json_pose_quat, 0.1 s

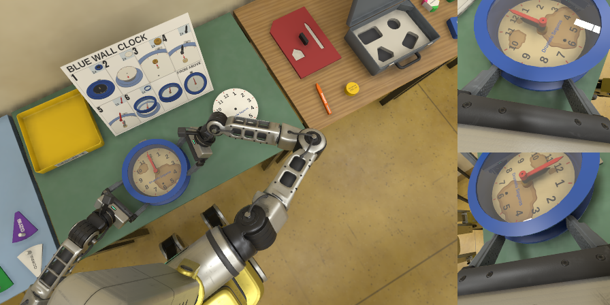R 369 -169 38, 3 72 -70, 97 -20 -16, 105. L 368 39 38, 26 -67 -70, -97 -21 -16, 105. Base. Camera 112 -181 961, 19 -14 -97, -59 -81 0
{"right": {"position": [0.369, -0.169, 0.038], "rotation": [0.299, -0.733, -0.557, -0.251], "gripper": 0.105}, "left": {"position": [0.368, 0.039, 0.038], "rotation": [0.182, 0.697, -0.602, 0.343], "gripper": 0.105}, "base": [0.000, 0.000, 0.000]}

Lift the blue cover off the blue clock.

{"right": {"position": [0.369, -0.168, 0.043], "rotation": [0.267, -0.725, -0.571, -0.278]}, "left": {"position": [0.369, 0.038, 0.044], "rotation": [0.217, 0.709, -0.592, 0.318]}}
